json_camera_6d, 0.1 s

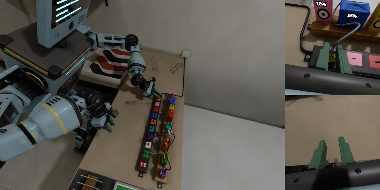R -154 157 649, 22 69 69, -14 72 -68, 26. L 122 7 974, 76 52 39, -25 79 -56, 14. Base. Camera 767, 9 -67 -73
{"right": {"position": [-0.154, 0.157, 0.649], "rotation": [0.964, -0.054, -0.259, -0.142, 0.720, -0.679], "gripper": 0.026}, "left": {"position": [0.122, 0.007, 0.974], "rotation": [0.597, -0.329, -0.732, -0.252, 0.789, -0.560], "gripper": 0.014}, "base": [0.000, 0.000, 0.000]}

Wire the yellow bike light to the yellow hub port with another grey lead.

{"right": {"position": [-0.153, 0.157, 0.650], "rotation": [0.964, -0.053, -0.259, -0.142, 0.721, -0.679], "gripper": 0.026}, "left": {"position": [0.126, 0.012, 0.977], "rotation": [0.594, -0.332, -0.733, -0.251, 0.789, -0.561], "gripper": 0.000}, "base": [0.000, 0.000, 0.000]}
